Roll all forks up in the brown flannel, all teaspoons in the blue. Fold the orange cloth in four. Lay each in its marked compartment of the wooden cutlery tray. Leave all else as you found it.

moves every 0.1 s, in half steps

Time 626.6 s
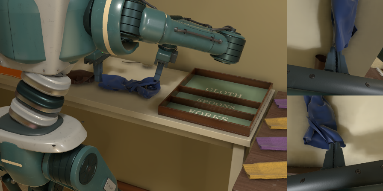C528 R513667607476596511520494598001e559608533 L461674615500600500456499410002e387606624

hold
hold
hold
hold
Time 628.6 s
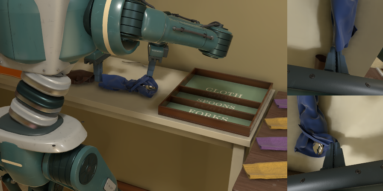C528 R506668617482598508497491600001e552609546 L461674615500600500456500410002e387606624

R477524519502486496500
R478524517502486496500
R482520512501490498500
R491514507501494498500
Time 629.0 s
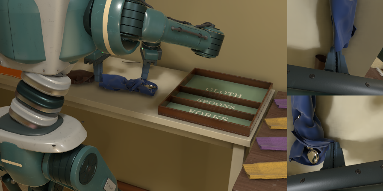C528 R502673621484598508487490599001e547611551 L461674615500600500456500410002e387606624

R497508503501496498500
hold
hold
hold
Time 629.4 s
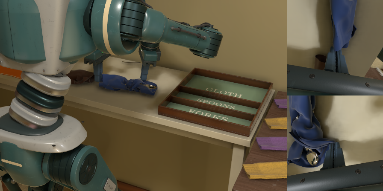C528 R501674621484598507485490598001e547612552 L461674615500600500456499410002e387606624

R500498500500500500510
R499496502500500500515
R501494503
R501492503500500500506
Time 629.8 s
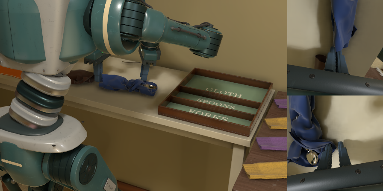C528 R501674621484598508485490598016e547611552 L461674615500600499456499410002e387606624

R503486499
R504480495500500500504
R506472492
R507466488500500500504
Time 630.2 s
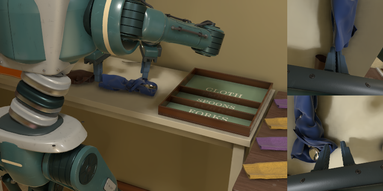C528 R502669620484598508485490598026e548610551 L461674615500600499456499410002e387606624

R507468488e515480491
R506476492
R502488494
hold
